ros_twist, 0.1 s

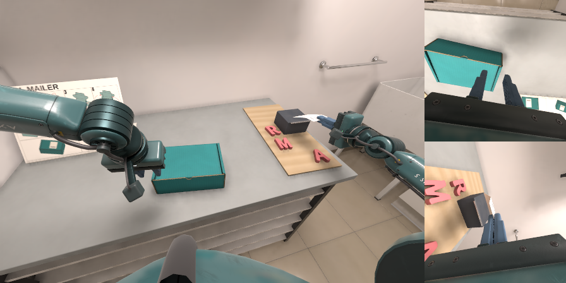R 562 -493 1017, 97 10 -20, 20 3 98, 0. L 402 107 1020, 33 -1 -94, 5 100 1, 32. Base. Head -9 41. Camera 112 -13 1360, 74 -11 -66, -15 -99 0

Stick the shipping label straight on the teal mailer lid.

right_twist: {linear: {x: 0.011, y: 0.170, z: -0.007}, angular: {x: -0.06, y: -0.48, z: 0.24}}
right_gripper: {position: 0.000}
left_twist: {linear: {x: 0.045, y: 0.019, z: 0.006}, angular: {x: 0.00, y: 0.00, z: 0.00}}
left_gripper: {position: 0.032}
cmd_vel: {linear: {x: 0.000, y: 0.000}, angular: {z: 0.00}}
head: {pan: 0.00, tilt: 0.00}
